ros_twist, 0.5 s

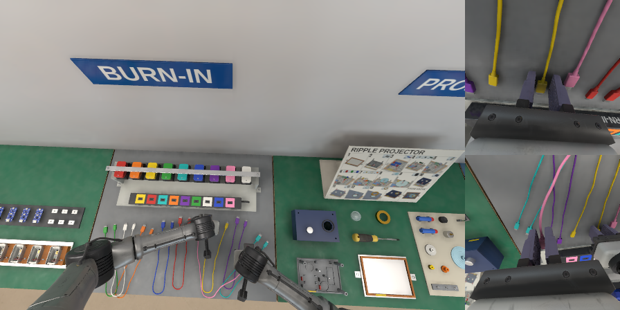R 135 -53 128, 0 0 -100, 5 100 0, 11. L 245 102 14, 7 -1 -100, 10 100 0, 25. Base. Head 0 69. Camera 216 0 941, 36 0 -93, 0 -100 0

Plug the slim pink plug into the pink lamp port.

right_twist: {linear: {x: 0.001, y: -0.001, z: 0.000}, angular: {x: 0.00, y: 0.00, z: 0.00}}
right_gripper: {position: 0.000}
left_twist: {linear: {x: -0.002, y: 0.005, z: 0.032}, angular: {x: 0.00, y: 0.00, z: 0.00}}
left_gripper: {position: 0.038}
cmd_vel: {linear: {x: 0.000, y: 0.000}, angular: {z: 0.000}}
head: {pan: 0.00, tilt: 0.00}
